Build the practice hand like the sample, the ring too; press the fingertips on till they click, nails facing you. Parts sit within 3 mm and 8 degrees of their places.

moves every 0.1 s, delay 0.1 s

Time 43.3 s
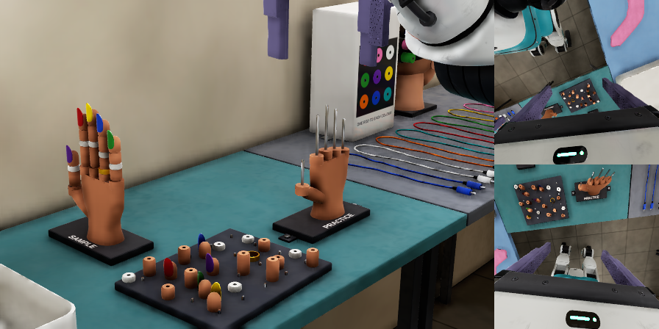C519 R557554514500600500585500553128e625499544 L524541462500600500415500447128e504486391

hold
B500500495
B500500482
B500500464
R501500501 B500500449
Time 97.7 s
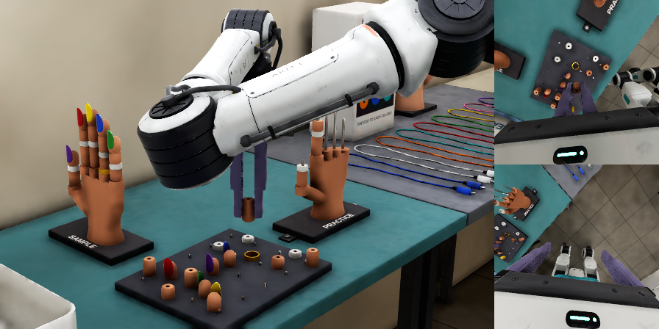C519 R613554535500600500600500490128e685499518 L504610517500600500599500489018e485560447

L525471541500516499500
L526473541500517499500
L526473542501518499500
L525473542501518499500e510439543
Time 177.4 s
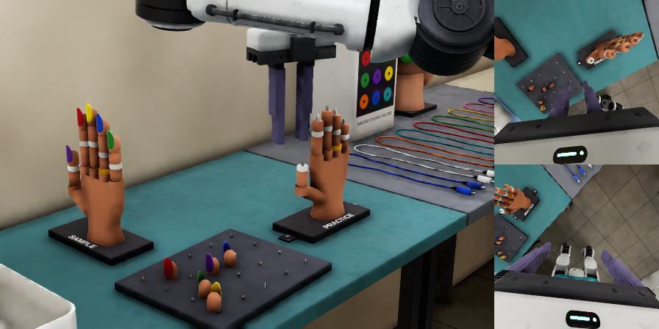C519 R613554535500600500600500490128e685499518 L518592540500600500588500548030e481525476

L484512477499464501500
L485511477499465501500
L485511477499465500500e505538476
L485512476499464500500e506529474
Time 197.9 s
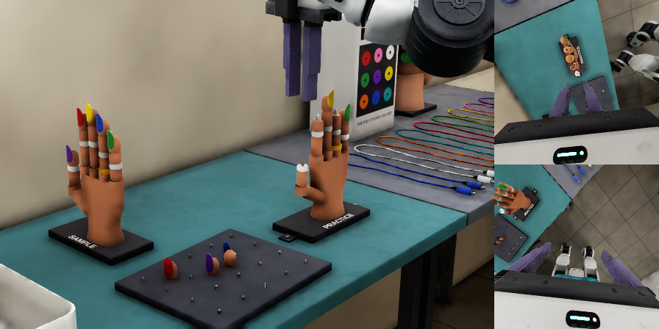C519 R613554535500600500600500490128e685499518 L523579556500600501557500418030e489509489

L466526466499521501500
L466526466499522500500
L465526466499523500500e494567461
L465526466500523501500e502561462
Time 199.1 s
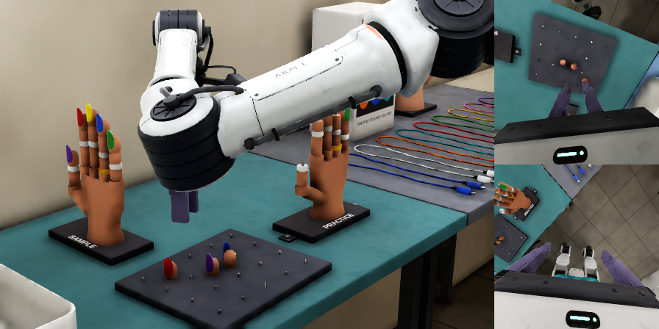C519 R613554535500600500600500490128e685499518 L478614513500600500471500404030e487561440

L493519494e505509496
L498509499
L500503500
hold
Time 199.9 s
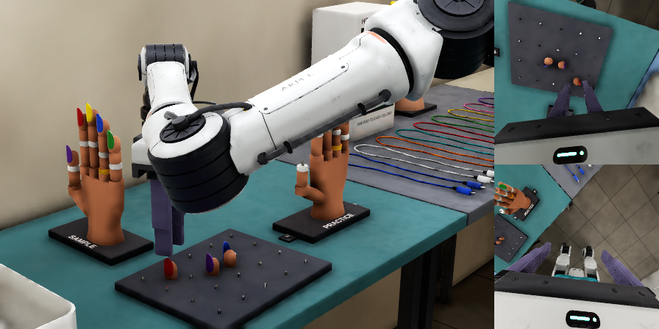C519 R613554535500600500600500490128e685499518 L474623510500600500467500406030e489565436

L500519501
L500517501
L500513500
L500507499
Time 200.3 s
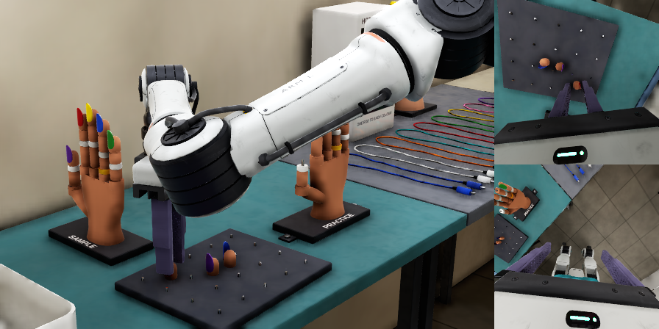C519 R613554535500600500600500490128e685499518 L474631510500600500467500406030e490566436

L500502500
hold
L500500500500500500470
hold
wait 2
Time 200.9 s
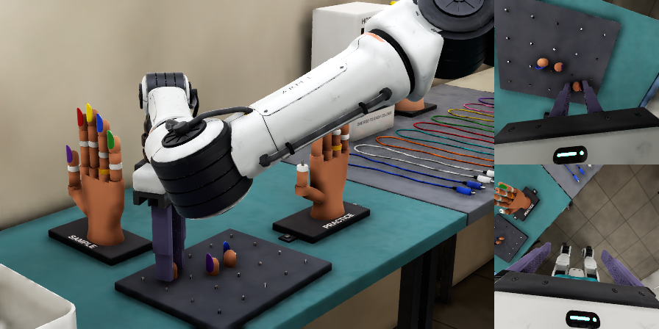C519 R613554535500600500600500490128e685499518 L474633510500600500467500406030e490566436

hold
hold
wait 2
L500493500
L501484501
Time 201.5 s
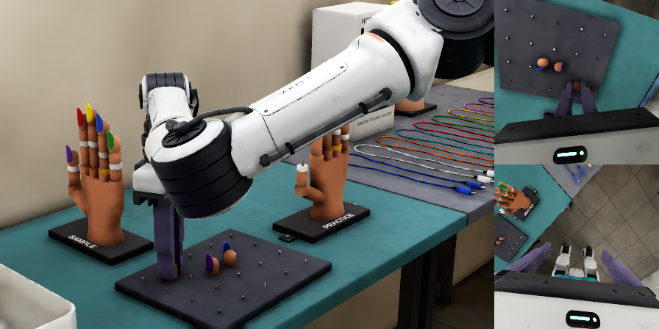C519 R613554535500600500600500490128e685499518 L474632510500600500467500406018e490566436

L505472504
L509463509500498500500
L518462518500493499500
L526466526499487499500
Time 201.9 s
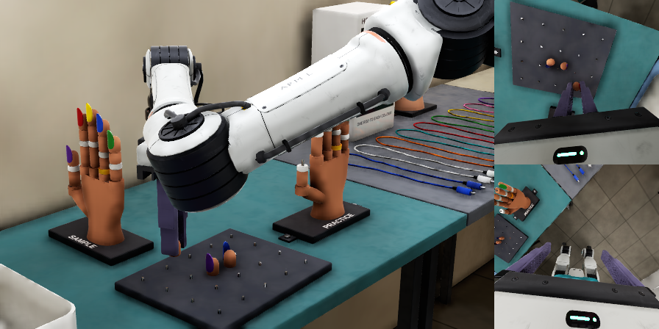C519 R613554535500600500600500490128e685499518 L476621512499600501468500405018e488564438

L531470531499482500500e485480532
L533473533500479500500e484470532
L534475533501476499500
L535475533501474499500
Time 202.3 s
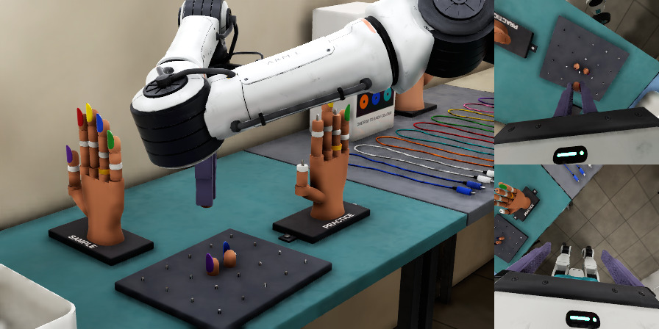C519 R613554535500600500600500490128e685499518 L489608524499600500492500400018e482555451

L535475534501473499500
L535475534500472499500
L534475535501472499500
L534475535501473499500
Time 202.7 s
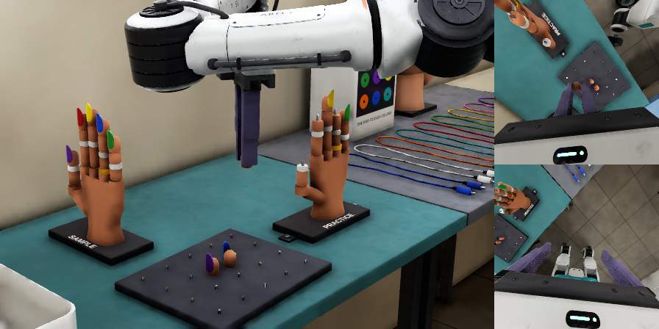C519 R613554535500600500600500490128e685499518 L504597538499600499532499405018e479538468

L534475534501475499500
L534475534501477499500
L535477535501480499500
L534481533501484499500
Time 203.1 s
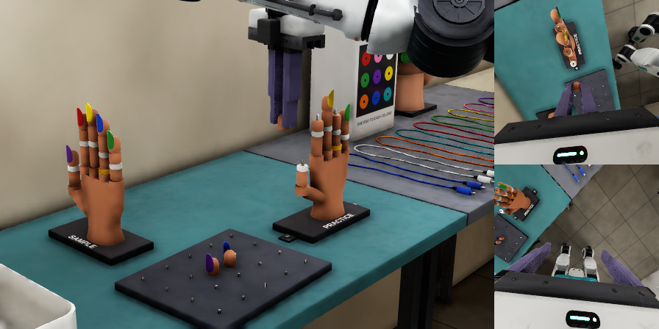C519 R613554535500600500600500490128e685499518 L519586552499600499564500423018e485516486

L528491527501490500500
L520501520
L510509512501499499500
L503512504
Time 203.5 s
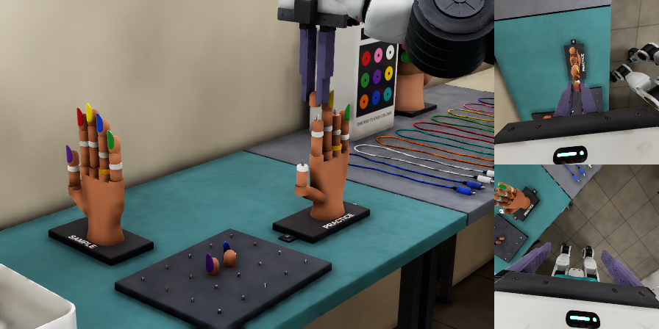C519 R613554535500600500600500490128e685499518 L532581564499600500576500435018e496505499

L500512500
L500509500
L499505500
hold
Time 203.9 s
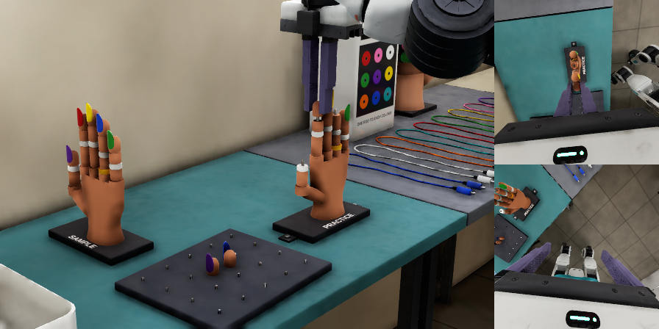C519 R613554535500600500600500490128e685499518 L532586565500600500576500435018e496506500

hold
hold
L500506500e499505502
L500510500e499506503
L500514500e500505503
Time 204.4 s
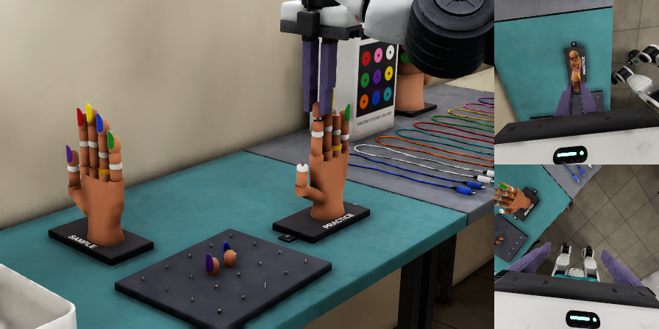C519 R613554535500600500600500490128e685499518 L532586565500600500576500435018e496506500

L500516500e500505503
L500515500e500504502
L500511500e500504502
L500505500
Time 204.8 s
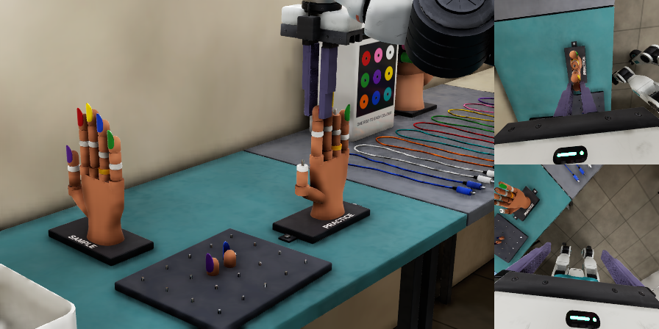C519 R613554535500600500600500490128e685499518 L532588565500600501576501435018e496507501

L500499500
L500497500
hold
hold
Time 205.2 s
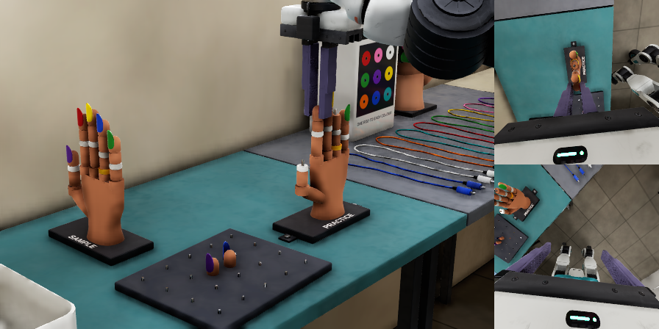C519 R613554535500600500599500490128e685499518 L532588565500600500576500435018e496507500

hold
L500498500500500500512
L500499500
hold
L500500500
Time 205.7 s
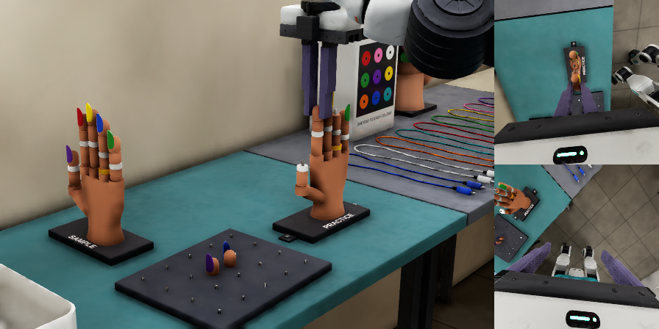C519 R613554535500600500600500490128e685499518 L532588565500600500576500435028e496507500

hold
hold
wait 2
L500493500
L500485499
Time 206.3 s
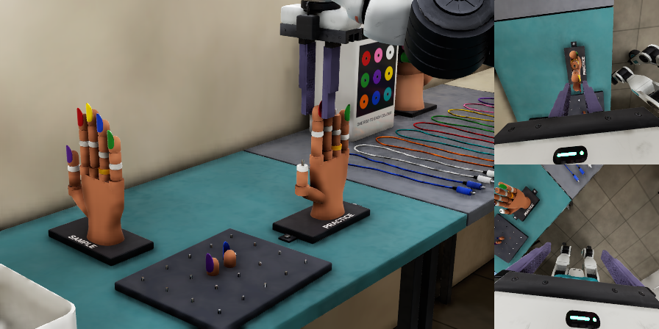C519 R613554535500600500600500490128e685499518 L532587565500600500576500435030e496507500

L499475498
L498471497
L494479492500502500500
L489493485500506500496
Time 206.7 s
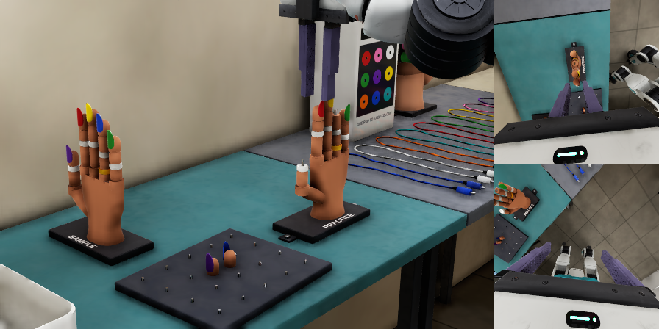C519 R613554535500600500600500490128e685499518 L532578564500600500576500435030e496504498

L482508477499512501500
L477519472499518501500e477527473
L474525468500524500500
L472528466500529500500
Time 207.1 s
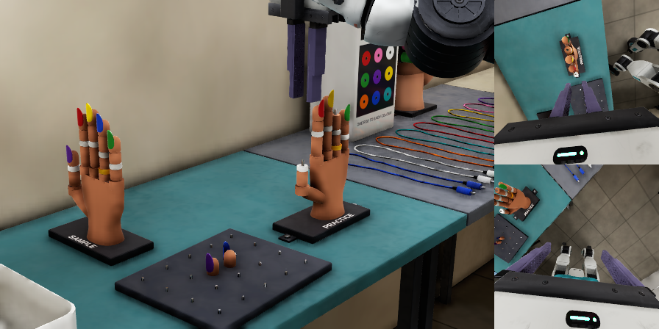C519 R613554535500600500600500490128e685499518 L525580555500600500564500423026e488510490

L473528465499533500500
L474527466499535500500
L474527467499535501500
L474527467499535501500e499553462
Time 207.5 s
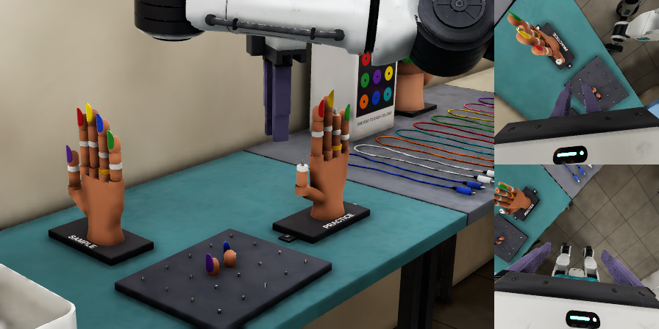C519 R613554535500600500600500490128e685499518 L513592541501600501521501402026e480531473

L473527467499535501500e505550462
L472528466499534501500e510545461
L472529465499532501500e513536459
L472530465499529501500e514526459
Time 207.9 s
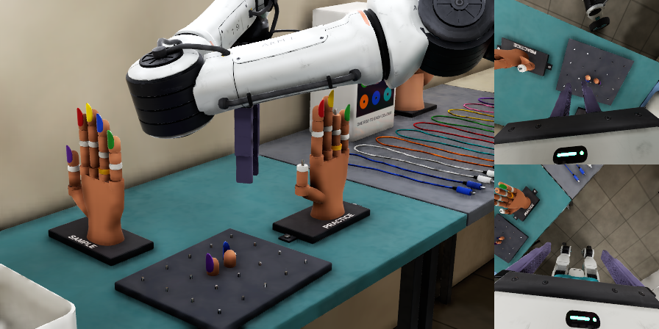C519 R613554535500600500600500490128e685499518 L501604527500600501470501405026e482554456

L476532471500522501500
L482532478500516500500
L489526487499509500500
L495519494
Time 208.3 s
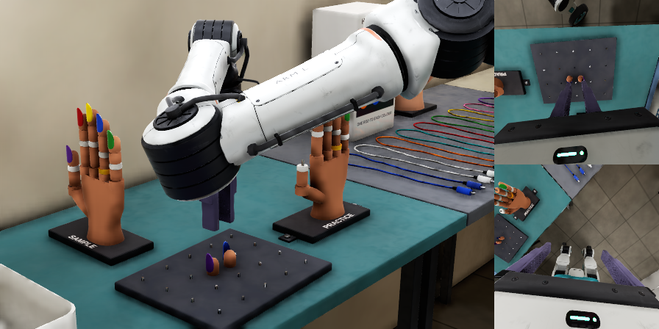C519 R613554535500600500600500490128e685499518 L491617514501600501439501421026e488563440

L499510499500500501500
hold
L500500500
hold
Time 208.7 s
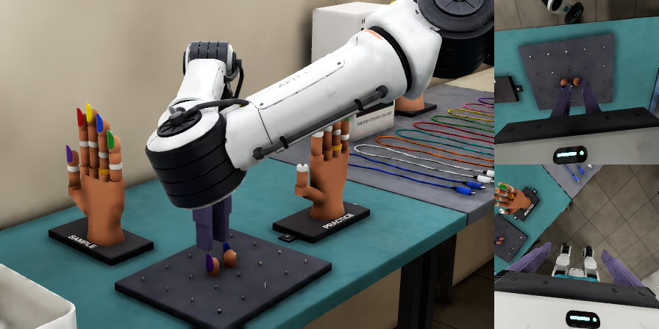C519 R613554535500600500600500490128e685499518 L490622513500600500437500422026e488564438

hold
L500505500
L500511500
L500516500500499500500
L500519500
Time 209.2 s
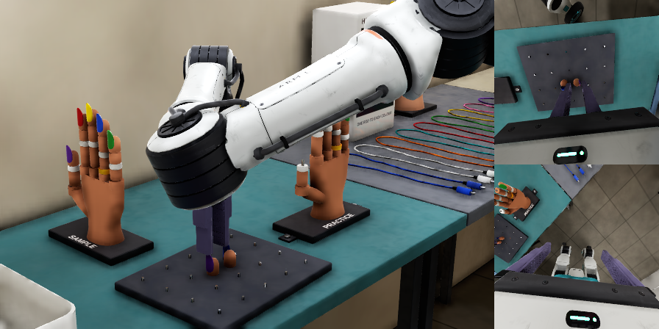C519 R613554535500600500600500490128e685499518 L490625513500600500437500422026e489564438

L500517500
L500513500
L500507500
hold
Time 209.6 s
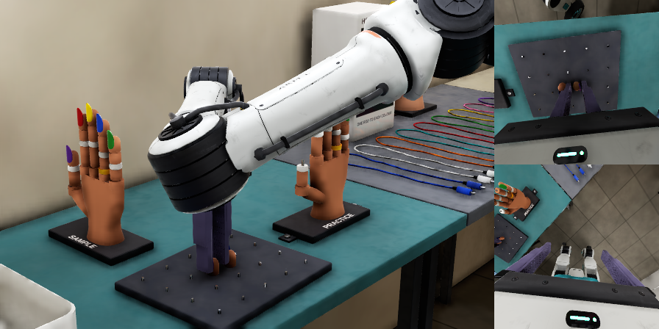C519 R613554535500600500600500490128e685499518 L490632513500600500438500422026e489565438

hold
L500500500500500500474
hold
hold
hold
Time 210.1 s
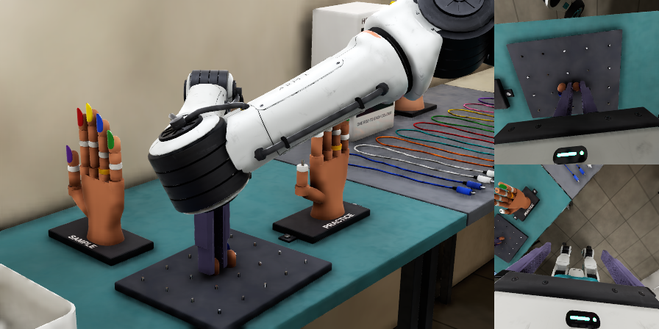C519 R613554535500600500600500490128e685499518 L490632513500600500438500422018e489565438

hold
hold
L500493500
L500484500
L500470500
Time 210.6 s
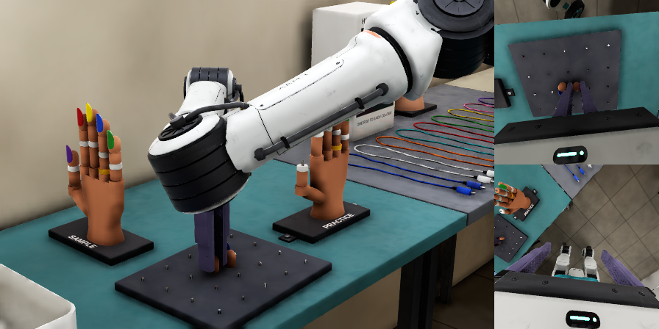C519 R613554535500600500600500490128e685499518 L490630513500600500438500422018e489565438

L502460502500499500500
L508456510499492500500
L515458519499483500500
L521469528500474500500e483474533
